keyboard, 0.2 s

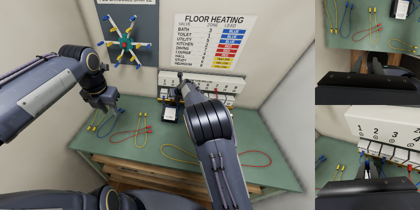R 102 489 623, -18 71 68, 97 2 24, 12. L -188 346 330, 3 99 15, 98 0 -18, 32. Base. Camera 708, 0 69 73, 100 0 0

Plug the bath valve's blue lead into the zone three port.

R> d28 r9 w2 e14 x12
